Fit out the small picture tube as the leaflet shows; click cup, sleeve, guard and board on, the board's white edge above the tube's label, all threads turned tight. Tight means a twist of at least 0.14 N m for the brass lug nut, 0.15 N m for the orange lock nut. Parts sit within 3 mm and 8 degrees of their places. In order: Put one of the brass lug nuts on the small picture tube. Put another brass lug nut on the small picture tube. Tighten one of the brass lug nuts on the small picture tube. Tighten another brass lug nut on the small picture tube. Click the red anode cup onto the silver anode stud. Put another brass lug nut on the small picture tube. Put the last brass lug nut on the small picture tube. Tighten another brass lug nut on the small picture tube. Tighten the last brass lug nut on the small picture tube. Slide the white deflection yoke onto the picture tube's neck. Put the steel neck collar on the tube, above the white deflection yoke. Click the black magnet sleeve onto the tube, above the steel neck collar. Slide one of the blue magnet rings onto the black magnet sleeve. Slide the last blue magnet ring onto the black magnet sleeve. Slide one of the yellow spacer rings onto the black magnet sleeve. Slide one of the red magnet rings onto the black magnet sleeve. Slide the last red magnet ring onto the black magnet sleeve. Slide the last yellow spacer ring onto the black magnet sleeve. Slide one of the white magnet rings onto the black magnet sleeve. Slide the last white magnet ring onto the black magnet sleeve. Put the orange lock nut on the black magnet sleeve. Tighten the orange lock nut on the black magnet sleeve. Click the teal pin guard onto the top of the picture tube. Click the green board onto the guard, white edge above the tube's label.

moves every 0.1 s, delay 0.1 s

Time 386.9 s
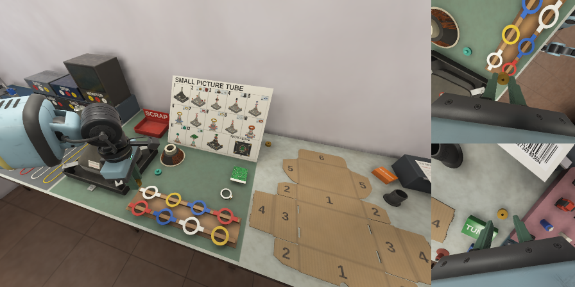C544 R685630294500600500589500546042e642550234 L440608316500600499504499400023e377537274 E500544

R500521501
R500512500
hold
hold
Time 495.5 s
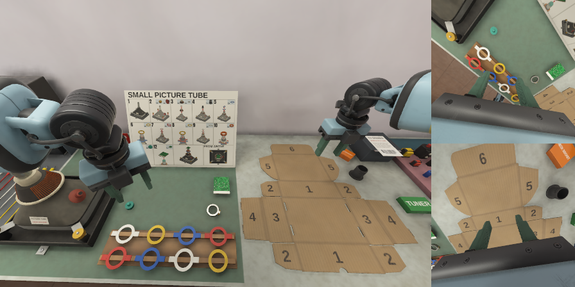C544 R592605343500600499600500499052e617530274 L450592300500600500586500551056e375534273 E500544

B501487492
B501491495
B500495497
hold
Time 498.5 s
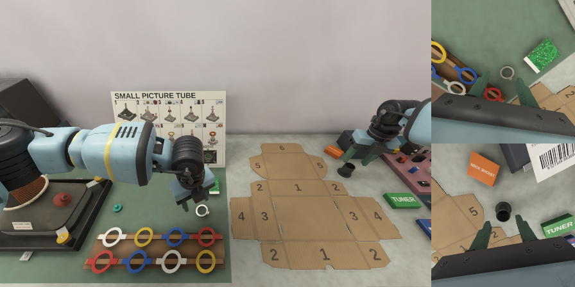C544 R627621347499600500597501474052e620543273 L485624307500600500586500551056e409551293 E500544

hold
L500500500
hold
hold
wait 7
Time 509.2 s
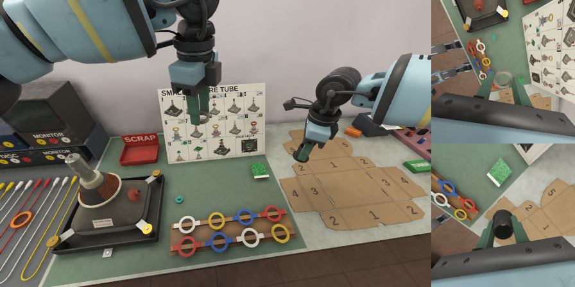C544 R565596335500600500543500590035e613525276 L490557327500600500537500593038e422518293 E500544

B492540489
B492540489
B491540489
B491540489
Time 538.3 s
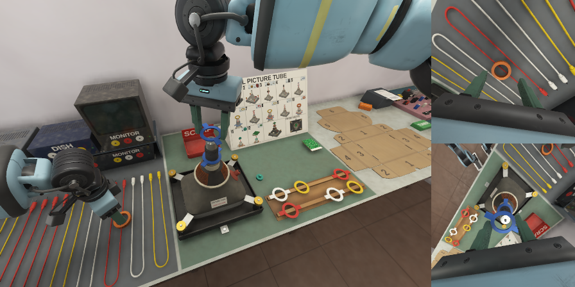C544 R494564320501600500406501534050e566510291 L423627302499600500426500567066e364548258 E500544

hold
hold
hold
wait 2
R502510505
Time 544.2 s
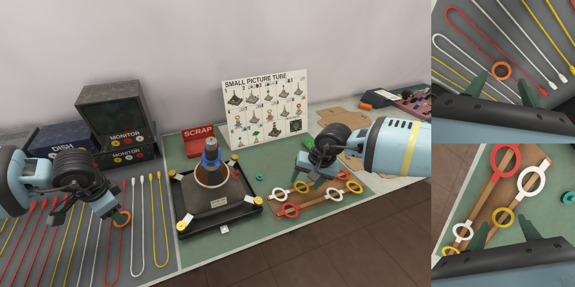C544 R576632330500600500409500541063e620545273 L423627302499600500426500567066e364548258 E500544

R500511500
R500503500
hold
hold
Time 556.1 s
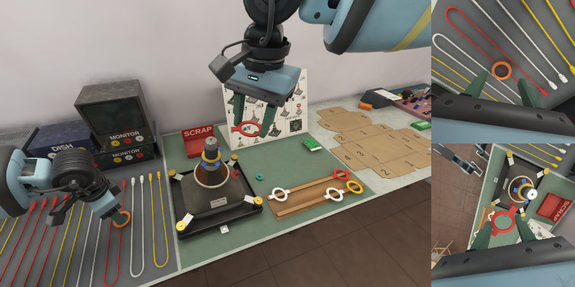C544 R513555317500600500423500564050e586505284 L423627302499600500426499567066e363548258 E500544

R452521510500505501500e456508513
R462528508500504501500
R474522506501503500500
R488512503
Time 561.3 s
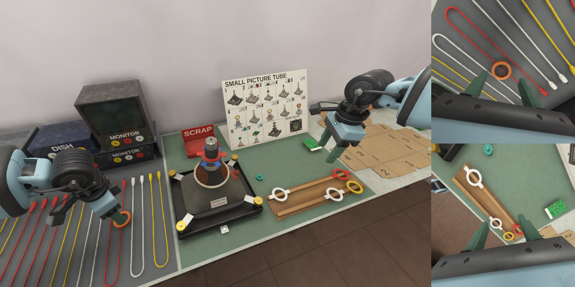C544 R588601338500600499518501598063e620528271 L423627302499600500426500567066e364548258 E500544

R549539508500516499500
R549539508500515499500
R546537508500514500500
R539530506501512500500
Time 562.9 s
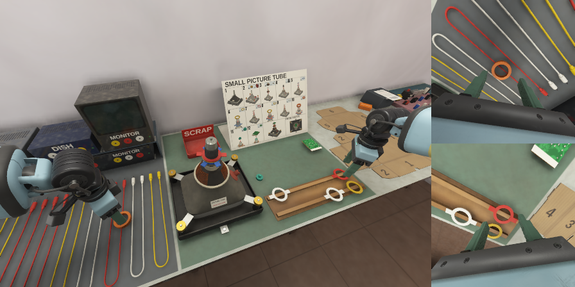C544 R620626343500600499550500587063e622544271 L423627302499600500426500567066e364548258 E500544

R500524500
R500518500
R500510500
hold
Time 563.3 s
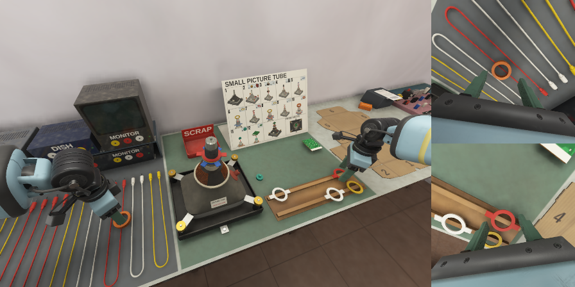C544 R620634343500600500552500586063e620547273 L423627302499600500426500567066e364548258 E500544

hold
R500500500500500500475
hold
hold
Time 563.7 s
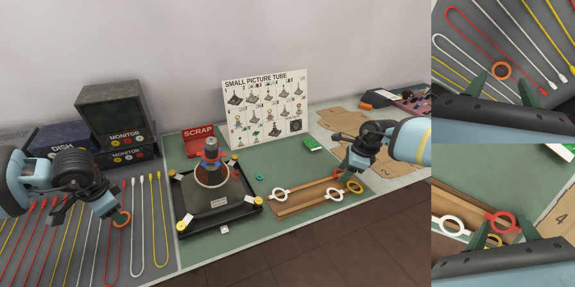C544 R620635343500600500552500586057e620548273 L423627302499600500426500567066e364548258 E500544

hold
hold
hold
R499482500500499500500
R495464499500497500500
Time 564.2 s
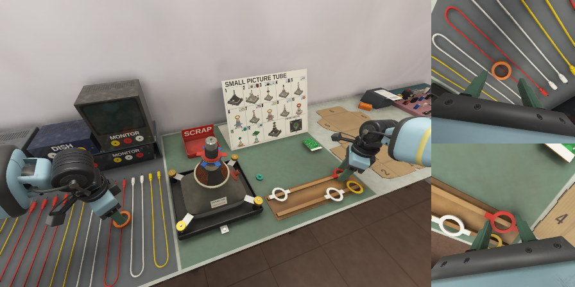C544 R620635343500600500551500586050e620548273 L423627302499600500426500567066e364548258 E500544

R479457497500494500500
R463460493500491500500
R455461493500490500500e501475497
R453462492500490500500
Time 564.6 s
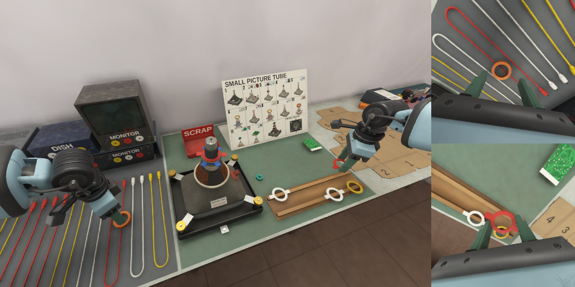C544 R609617342500600501542499591050e623539269 L423627302499600500426500567066e364548258 E500544

R452462492499490500500
R453463492499490500500
R453463492500490500500
R453463492500491500500
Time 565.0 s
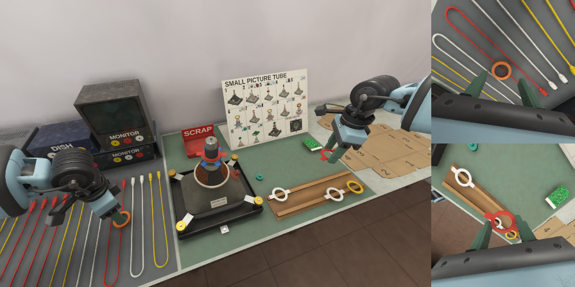C544 R588600338500600501528499596050e622529269 L423626302499600500426500567066e363548258 E500544

R453462493499491500500e485479508
R453463493499490501500e482477509
R453463493500490501500
R454464491500490500500
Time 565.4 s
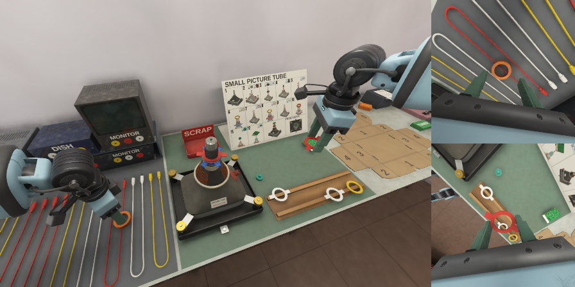C544 R567584335500600500514500599050e615520273 L423627302499600500426500567066e364548258 E500544

R453462492500490500500
R453462492500490500500
R452466492500491500500e469478510
R449469492500490500500
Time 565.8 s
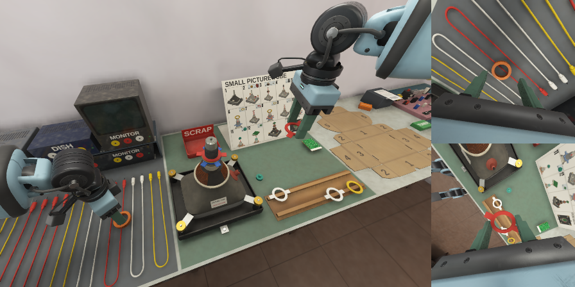C544 R547567331500600501499499600050e605512278 L423627302499600500426500567066e364548258 E500544

R446477492500490500500
R443485491500490501500
R442495490499490501500
R441502491500490500500e456498513
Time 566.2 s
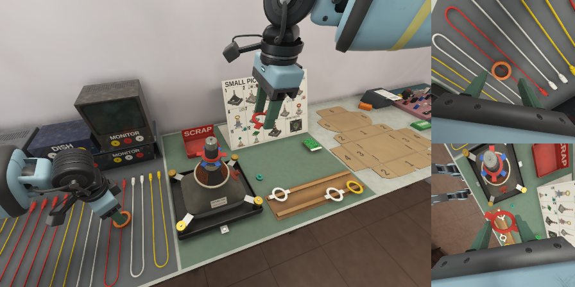C544 R522558327500600500484500599050e589506283 L423627302499600500426500567066e364548258 E500544

R441507491500490500500e453499511
R444509490500491501500e455502509
R456513492500492501500e465506507
R470514495500494500500
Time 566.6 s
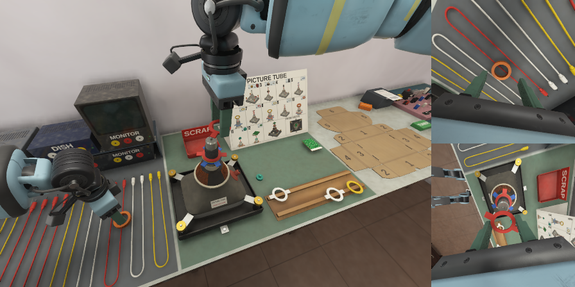C544 R498562323500600500470500595050e569505288 L423627302499600500426500567066e364548258 E500544

R485509498
hold
hold
hold
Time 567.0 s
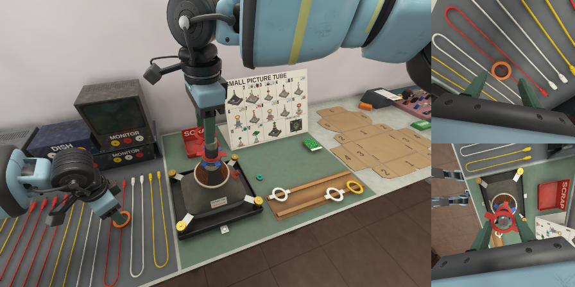C544 R492565322500600500466500594050e562507289 L423626302499600500426500567066e364548258 E500544

hold
hold
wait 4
R506508502501499500500
R511516503
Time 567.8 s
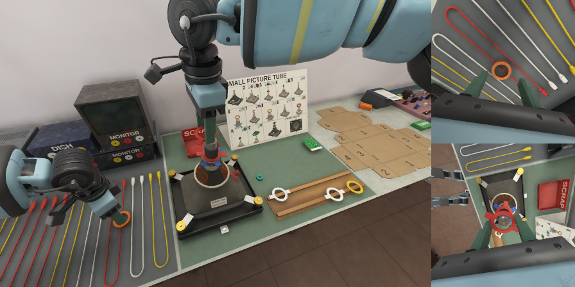C544 R492565322500600500466500594050e562507289 L423626302499600500426500567066e364548258 E500544

R509522503
R503523501
R500520500
R500515500
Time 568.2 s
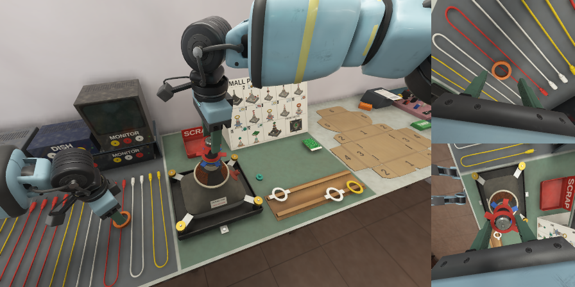C544 R495574323500600500465500594050e565511291 L423626302499600500426500567066e363548258 E500544

R500515500
R500518500
R500516500
R500511500
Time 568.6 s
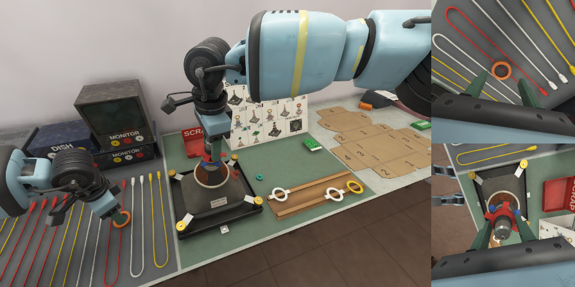C544 R495581323500600500465500594050e565514292 L423626302499600500426500567066e364548258 E500544

R500505500
hold
hold
R500500500500500500513
hold
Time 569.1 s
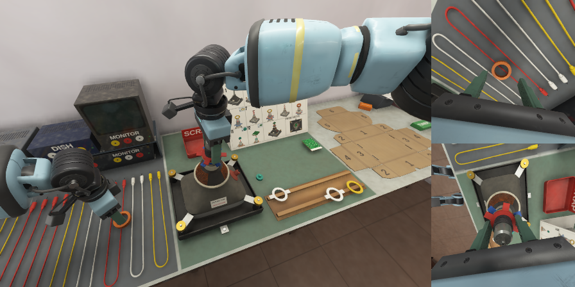C544 R495583323500600501465499594050e565516293 L423626302499600500426500567066e364548258 E500544

hold
hold
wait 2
R500482500e500489496
R500464500e500482493
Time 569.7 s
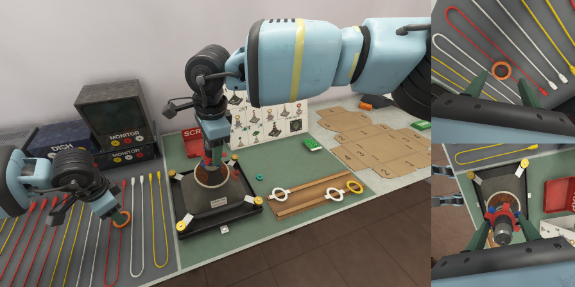C544 R495583323500600501465499594063e565516293 L423626302499600500426500567066e364548258 E500544

R502455500500502500500e501479491
R508460500499504500500e505482491
R529477502500507500500
R551500502500509500500
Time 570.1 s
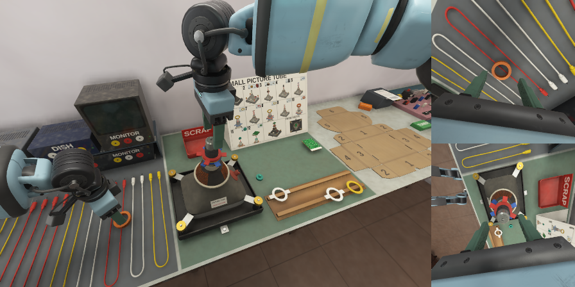C544 R496566323500600501468499595063e567507289 L423627302499600500426500567066e364548258 E500544

R562511503500510500500
R563512503500511500500e551504487
R562512503500511500500e549504483
R561512503500510500500e547507481
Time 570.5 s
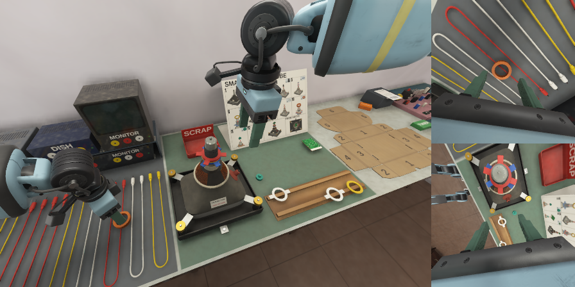C544 R521568324500600501483499599063e588508285 L423626302499600500426500567066e363548258 E500544

R561515502499510499500e544512481
R561517503499510499500e541514480
R560521503500511500500e537514479
R558524503500511500500
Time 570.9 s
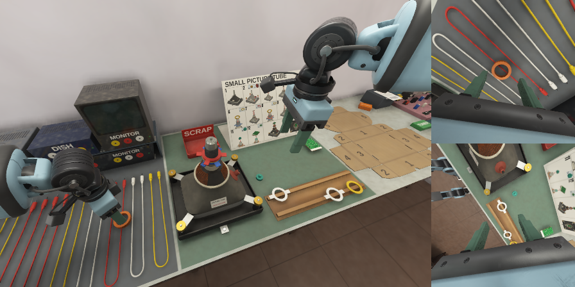C544 R548575326500600500498500600063e608513276 L423627302499600500426500567066e364548258 E500544

R555527502500510499500
R554531503500511499500
R552534503500511500500
R551536502500510500500e519519484
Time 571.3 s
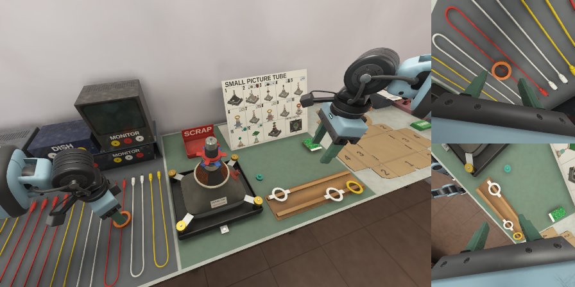C544 R573587327500600500515500599063e621521267 L423627302499600500426500567066e364548258 E500544

R550538502500510500500e516517485
R550538503500511500500e513518488
R550538503500511499500e512521489
R550538503500510499500e511524490 Le500499500
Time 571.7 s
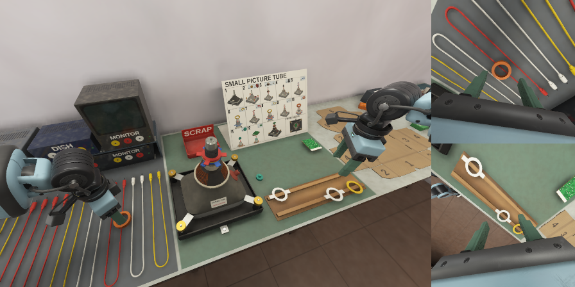C544 R595603328499600500531500595063e629529260 L423627302499600500426500567066e364548258 E500544

R549537503501510500500
R547535502501510500500
R539530501500508499500
R529522501500506499500
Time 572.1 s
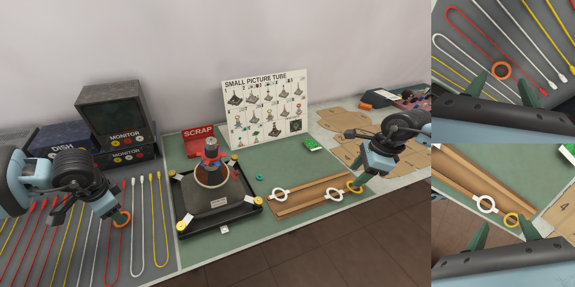C544 R617620329500600500545500589063e632539257 L423627302499600500426500567066e364548258 E500544

R515512501
hold
R500499501
hold
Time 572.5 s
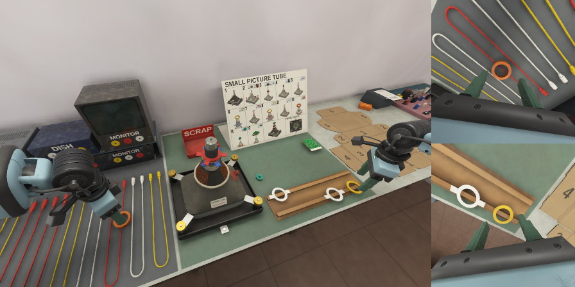C544 R625626329500600500550500587063e632542257 L423627302499600500426500567066e364548258 E500544

hold
hold
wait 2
R500512500500501501500
R500523500
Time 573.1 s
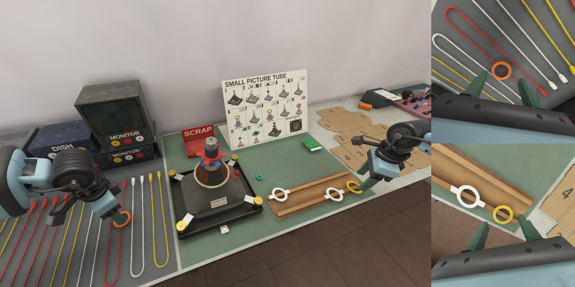C544 R625626329501600500550499587063e632542257 L423627302499600500426500567066e364548258 E500544

R500524499
R500518500
R500510500
R500503500
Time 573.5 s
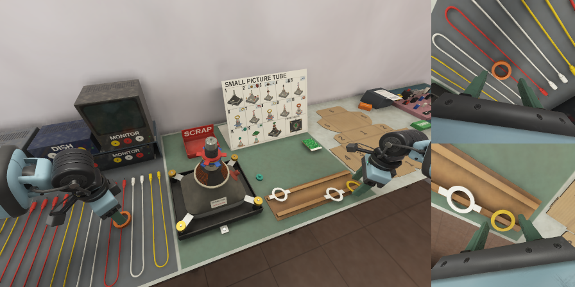C544 R625635329500600500550500586063e631546260 L423627302499600500426500567066e364548258 E500544

hold
R500500499499500500475
hold
hold
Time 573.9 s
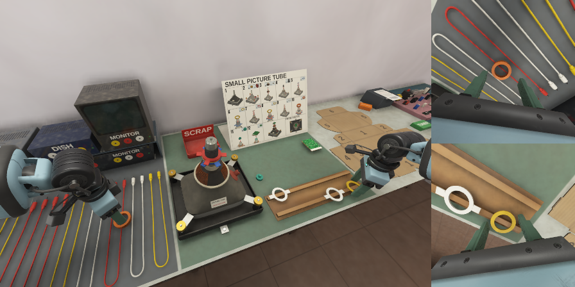C544 R625636329500600500550500586055e631546260 L423627302499600500426500567066e364548258 E500544

hold
hold
hold
R499482500500498500500
R495464500501495500500e506483491
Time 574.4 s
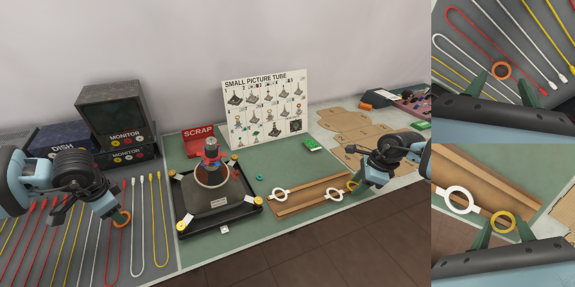C544 R625635329500600499550501587050e631546260 L423627302499600500426500567066e364548258 E500544

R480456499501492500500
R465456498500489500500
R458456498499487500500
R456458498499487500500
